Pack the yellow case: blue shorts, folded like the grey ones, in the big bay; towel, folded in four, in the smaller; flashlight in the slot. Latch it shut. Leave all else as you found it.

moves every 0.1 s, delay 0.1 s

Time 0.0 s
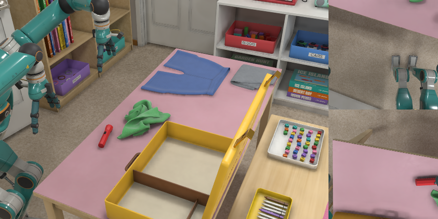C535 R398693513500600500521500598126t500425646i512574647m488574647e361647449 L439688603500600500478500402126t500575645i512426647m488426647e395647661

hold
B503502503
B511506509
B522512518
B533519527
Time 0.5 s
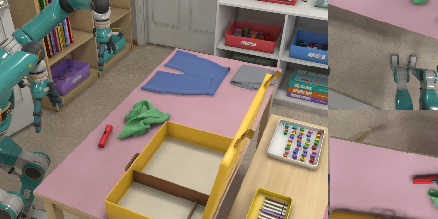C535 R403693517500600501519499598126t500425646i512574647m488574647e369647452 L442687608501600500480500402126t500575645i512426647m488426647e398647665

B542525534
B549529539
B553531544
B555533546
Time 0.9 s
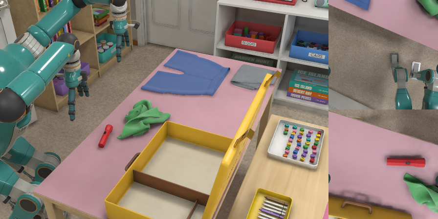C535 R431693537500600500507500600126t500425646i512574647m488574647e404647468 L459688632500600500492500400126t500575645i512426647m488426647e407647683

B555533545
B552531543
B547528539
B540524534
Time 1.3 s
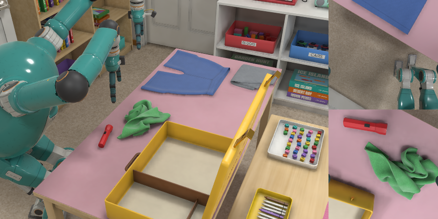C535 R458693563499600500494500600126t500425646i512574647m488574647e440647491 L474688661500600500505500400126t500575645i512426647m488426647e416647705

B532518527
B521512518
B510506509
hold
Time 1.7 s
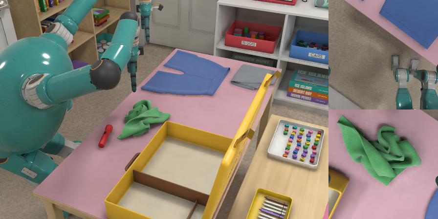C535 R469693576499600500489500599126t500425646i512574647m488574647e454647502 L479688674500600500510500401126t500575645i512426647m488426647e419647714

hold
hold
hold
hold
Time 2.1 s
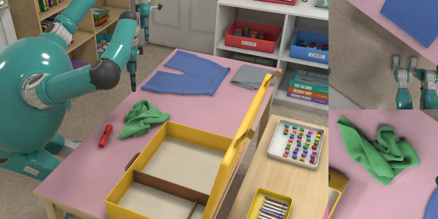C535 R468693575500600500489500599126t500425646i512574647m488574647e455647502 L478688674500600500510500401126t500575645i512426647m488426647e418647715

hold
hold
B501501501
B507504506
B518509514
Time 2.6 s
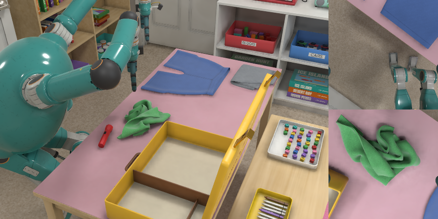C535 R469693576500600500488500599126t500425646i512574647m488574647e456647504 L479687675500600500511500401126t500575645i512426647m488426647e419647716

B529516524
B539522532
B547527538
B552530543
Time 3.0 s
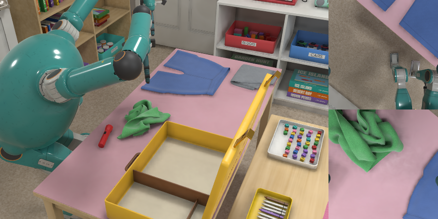C535 R482693593500600500481500598126t500425646i512574647m488574647e471647516 L484688692500600500518500402126t500575645i512426647m488426647e421647726

B555532546
B556533547
B554532545
B550529542
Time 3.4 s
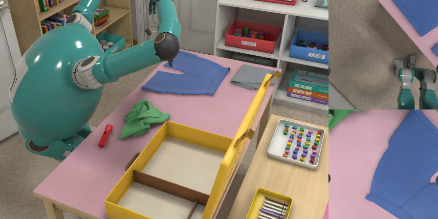C535 R503693627499600500468500595126t500425646i512574647m488574647e502647548 L492688725500600500532500405126t500575645i512426647m488426647e424647749

B544525537
B537521530
B527515522
B516509514
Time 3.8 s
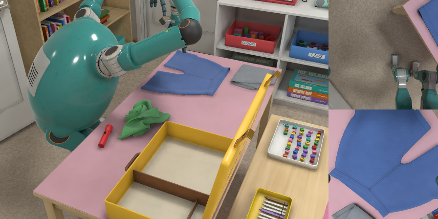C535 R516693656499600500457500590126t500425646i512574647m488574647e526647582 L494688753500600500542500409126t500575645i512426647m488426647e424647772

hold
hold
hold
hold
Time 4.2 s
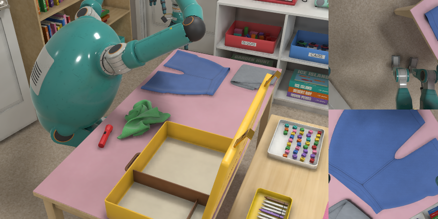C535 R516693658500600500457500590126t500425646i512574647m488574647e528647584 L493688754500600500543500410126t500575645i512426647m488426647e423647773

hold
hold
hold
R508503503500503500500t500501500i500499500m500499500 L504504496500503500500t500498500i500502500m500502500
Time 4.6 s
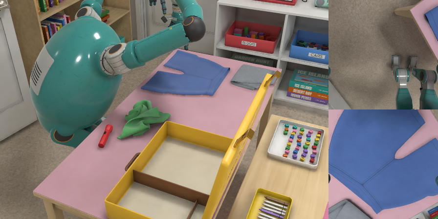C535 R517693658500600500456500590126t500425646i512574647m488574647e528647584 L493688754500600500543500410126t500575645i512426647m488426647e423647773

R517506507500507500500t500510500i500490500m500490500 L508508493500507500500t500490500i500510500m500510500
R522509508500510500500t500512500i500488500m500488500 L510510491500509500500t500488500i500512500m500512500
R524509509500511500500t500511499i500489499m500489499 L511511490500510500500t500489500i500511500m500511500
R525509510500511500500t500508499i500490499m500490499 L512512489500512500500t500492500i500511500m500511500
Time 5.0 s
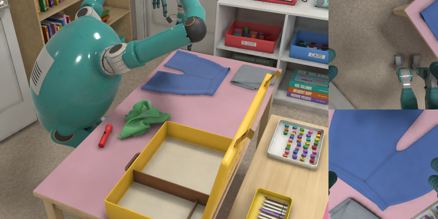C535 R524696661499600500467500594110t500436646i512563647m488563647e529649586 L497691751500600500533500406110t500564646i512437647m488437647e426648772

R527510511500512499500t500506500i500489500m500489500 L513513489500512500500t500494500i500511500m500511500
R529511512500513499500t500506500i500488500m500488500e503503511 L514514488500512500500t500495500i500511500m500511500
R531511513500513500500t500506500i500488500m500488500e503504512 L514514487500513500500t500494500i500511500m500511500
R532511512501513500500t500507500i500495500m500495500e503504514 L514515487500514500500t500493500i500504500m500504500
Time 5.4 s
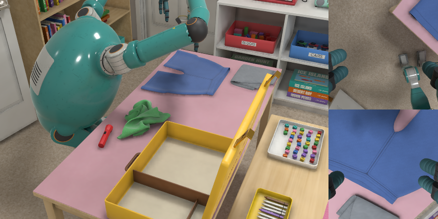C535 R536700666499600500484500599089t500444646i512550647m488550647e531651591 L503697746500600500516500401090t500556646i512450647m488450647e432649771

R532512512500514499500t500508500i500495500m500495500e504507516 L515515486500514500500t500492500i500504500m500504500
R532512513500514499500t500509500e503506517 L515515486500514499500t500491500i500504500m500504500
R532512513500514499500t500501500i500496500m500496500e503508518 L515515487500514499500t500499500i500503500m500503500
R531511513501514499500t500512499i500487499m500487499e503508519 L515515487500513500500t500488499i500513499m500513499
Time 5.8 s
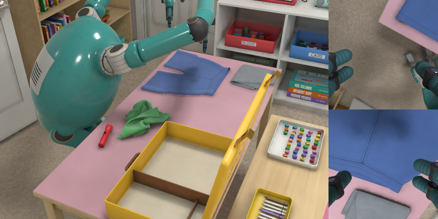C535 R549706672499600500505500600073t500453646i512544647m488544647e532654598 L509703740500600500494500400074t500547646i512456647m488456647e439650769

R531511512501513499500t500502500i500499500m500499500 L515514487500513500500t500498500i500501500m500501500
R530511511500513499500t500508500i500496500m500496500 L514513487500513500500t500498500
R528511511500512499500t500497500i500506500m500506500 L513513488500512500500t500502500i500495500m500495500
R526510511500511499500t500498500 L512513489500511500500
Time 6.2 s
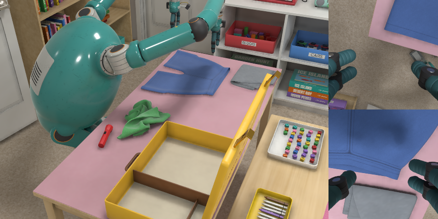C535 R562710677500600500525500597062t500459646i512538646m488538646e533658607 L515709735500600500475500403068t500543646i512459647m488459647e447653766

R525509510500511499500 L511512490500511500500
R522507509500510500500 L510510491499510499500e510502494
R519507508500508500500 L509509492499508499500
R511504505501505499500 L505505495500505500500
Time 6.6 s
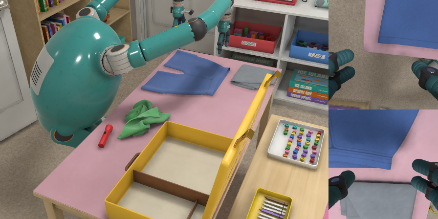C535 R572714681499600500539501592069t500457645i512542646m488542646e533662617 L520714731500600500461500408070t500544646i512457647m488457647e452655763

hold
R501499499500500499500
hold
hold
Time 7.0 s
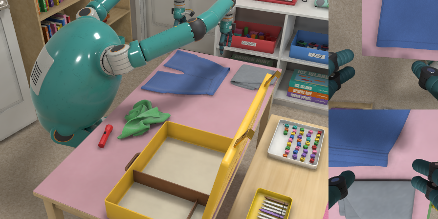C535 R574715682500600500542500591069t500457645i512542646m488542646e532663620 L521715730500600500458500409070t500544646i512457647m488457647e454655762

R501508499t500504500i500495500m500495500 L500508500t500496500i500504500m500504500
R502516497t500505500 L500517499t500495500i500505500m500505500
R502523495t500505500i500495500m500495500 L500523499i500505500m500505500
R502525494t500505500i500495500m500495500e505508493 L501525498t500495500i500505500m500505500
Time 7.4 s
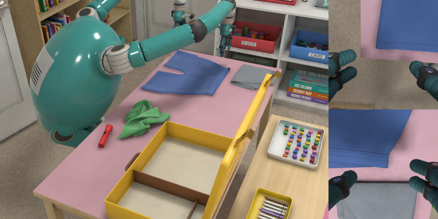C535 R575721681500600500542500591061t500461646i512538646m488538646e533666618 L521721730500600500458500409062t500540646i512461647m488461647e454658763

R502527494t500505500i500495500m500495500e504508492 L501527498t500495500i500505500m500505500
R502528494i500497500m500497500 L501527498t500499500i500501500m500501500
R503528494t500515497i500489499m500489499 L500528498t500490498i500507499m500507499
R502527494t500505499i500496500m500496500 L500527498t500498500i500503500m500503500
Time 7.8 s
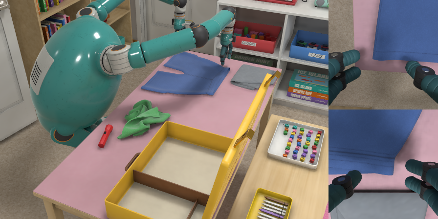C535 R576731678500600500542500591051t500466645i512534646m488534646e535669616 L521731729500600500458500409055t500536646i512464647m488464647e456661763

R502523495t500498500i500501500m500501500 L500523498500499499500t500491498i500507499m500507499
R502518496i500504501m500504501 L500519499t500503500i500499500m500499500
R501511498t500495501 L500511499
hold
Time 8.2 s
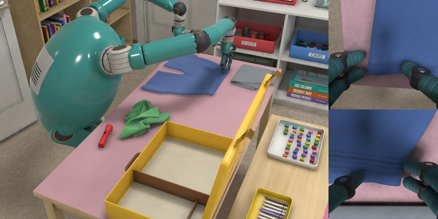C535 R577740677500600500542500591048t500467645i512532646m488532646e536674613 L521740728500600500459500409045t500531645i512469646m488469646e457666764

Lt500502501
Lt500502501
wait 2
R500501499 L500501500
R500503499 L500502500
R500504500 L500503500
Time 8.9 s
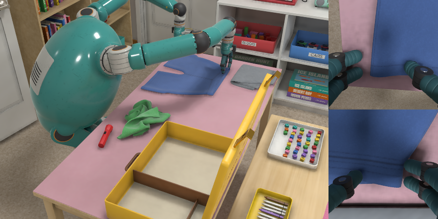C535 R577741676500600500542500591050t500466645i512533647m488533647e536675613 L521740728501600500459500409050t500534645i512467646m488467646e457667764

R500504501
R500504500 L500503500
R500504500
hold
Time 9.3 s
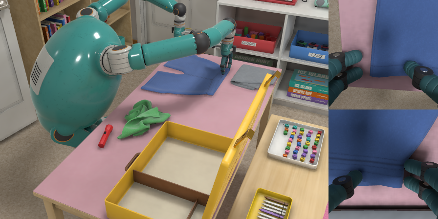C535 R577742676500600500542500591050t500466645i512533647m488533647e536675613 L521741728501600500459500409050t500534645i512467646m488467646e457667764

R500504500 L500504501t500502501
hold
hold
L500504500
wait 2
Rt500504501i500495500m500495500 Lt500495500i500504500m500504500
hold
R501504501t500505500i500495500m500495500 Lt500495500i500504501m500504501
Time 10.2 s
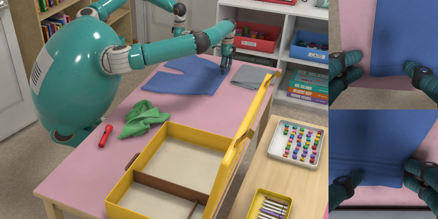C535 R576742676500600500542500591049t500467645i512532647m488532647e536675613 L521741728501600499459500409048t500533646i512468646m488468646e457667764

R501505501t500505500i500495500m500495500 Lt500495500i500504501m500504501
Rt500506500i500495500m500495500 L501503502t500495500i500505500m500505500
R501504501t500501500i500495500m500495500 Lt500495500i500506500m500505500
Ri500494500m500494500 L500504501t500495500i500506500m500506500
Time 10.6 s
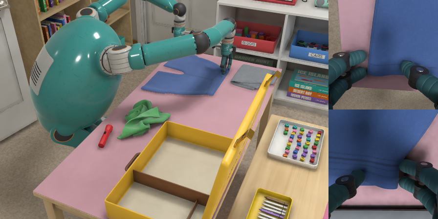C535 R576742676500600499542501591039t500470646i512526647m488525647e536675614 L521740728501600500459500409038t500528646i512474647m488473647e457667764

Rt500499500i500494500m500494500 Lt500495500i500505500m500505500
Ri500494500m500494500 Lt500495500i500506500m500505500
Ri500494500m500494500 Lt500495500i500506500m500506500
R500504500i500494500m500494500 Lt500495500i500506500m500505500
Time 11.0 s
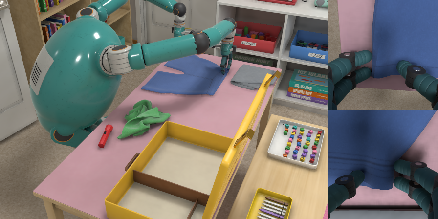C535 R577742676500600500542500591035t500468646i512520647m488520647e536675614 L521740728501600499459500409029t500525646i512479647m488478647e457667764

Ri500494500m500494500 Lt500499500i500506500m500506500
Ri500494499m500494499 Li500506500m500506500
Ri500493499m500494499 Li500506500m500506500
Ri500494500m500494500 Li500506500m500506500
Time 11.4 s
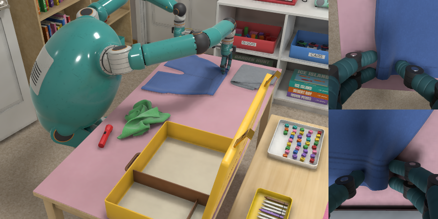C535 R577742676500600500542500591027t500468645i512513647m488512647e536675614 L521740728501600499459500409020t500523646i512487647m488486647e457667764

Ri500495500m500495500 Li500506500m500506500
Ri500494500m500495500 Li500506500m500506500
Ri500494500m500494500 Li500506500m500506500
Ri500494500m500495500 Li500506500m500506500
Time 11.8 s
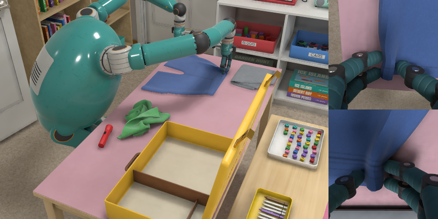C535 R576742676500600500542500591022t500469645i512508647m488507647e536675614 L521740728501600499459500409015t500524646i512492647m488491647e457667764

Ri500494499m500495500 L500503501i500506500m500506500
Rt500514497i500489495m500491495 L500504501t500493498i500506497m500505497
Rt500528491i500481489m500482489 Lt500479492i500515492m500515492
Rt500537484i500476484m500476484 Lt500467484i500523485m500522486
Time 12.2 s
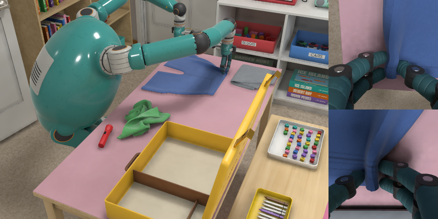C535 R576742676500600500542500591013t500470645i512501646m488500646e536675614 L521740728501600500459500409008t500523646i512498647m488498647e457667764

R501504500i500478486m500479487 Lt500469483i500522486m500521487
hold
L500503501
L500504501
hold
L500504502
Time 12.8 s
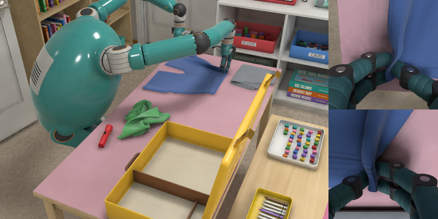C535 R576742676500600500542500591001t500478643i512496644m488496644e536676613 L521741728501600500459500409000t500516643i512502644m488504643e458667764

hold
hold
hold
hold
hold
R501504500 L500505502
hold
L500504502
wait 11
L500505501
hold
L500504502
hold
hold
R501501500 L500498501
R501498500 L499491500
R500494499 L499485498
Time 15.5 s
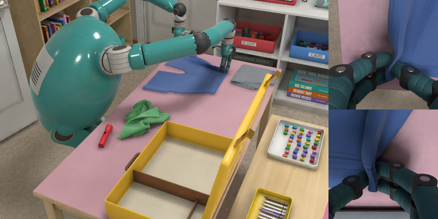C535 R576742676500600500542500591001t500478643i512496644m488496644e536676613 L521740728500600500459500409000t500516643i512503644m488504643e457667764

R500491498 L499482497
R499491497 L498482496501501501500
R499491497 L497482496
R499491497 L497481495
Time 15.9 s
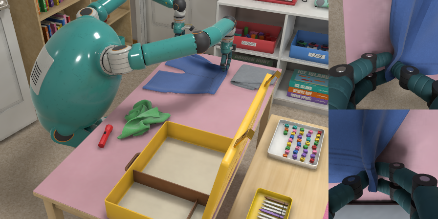C535 R576738675500600500542500591001t500478643i512496644m488496644e536673612 L520732726500600501458501409000t500516643i512503644m488504643e457663763

R498490497 L497481494
R498490496501500500500 L496481491501500500500
R498490495502500500500 L495481489
R497491494502500499500 L494481487502500499500m500519488
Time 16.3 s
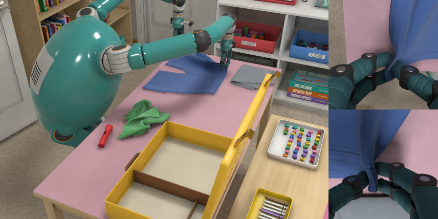C535 R575734674500600501542499591001t500478643i512496644m488496644e536672610 L519724723500600502458501409000t500516643i512503644m488504643e456660762

R496491493502500499500 L494481486502500499500
R496491492502500499500 L493482485502500499500
R496491491502499499500 L492483483502500500500e500486492
R496491491502500499500 L491484482502500500500
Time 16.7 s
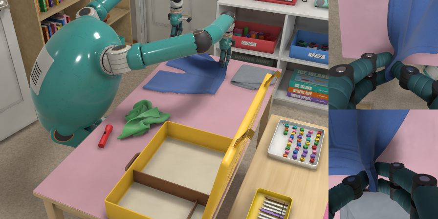C535 R574730671502600504542495591001t500478643i512496644m488496644e537669603 L516716717502600504458505409000t500516643i512503644m488504643e456655760

R495491491502500500500 L491484481503500499500
R495491490502500499500 L490485479
R495493489503500499500 L490486478502500499500
R494494489503500499500e497492481 L490488478503500499500
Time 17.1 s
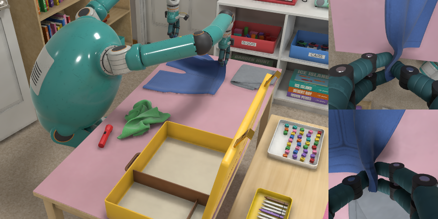C535 R572726667504600507542492591001t500478643i512496644m488496644e536667596 L512710709503600508458508409000t500516643i512503644m488504643e457650757

R494495489502500499500e496493481 L489489477503500499500
R494495488502500499500 L488490476502500499500
R494495488503500500500 L488492476502500499500
R494495488503500499500m500479486 L489493475502500499500
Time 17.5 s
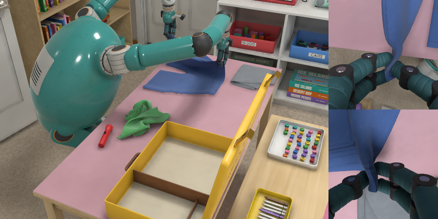C535 R569724661505599512542487590001t500478643i512496644m488496644e535665586 L507705698505599512459514410000t500516643i512503644m488504643e459644750

R494496487502500499500 L488494474502500499500
R494497487502499499500 L488495474503500499500
R494498487503499499500 L488498475503500499500
R494500487503500499500 L487500474502500499500e511499483
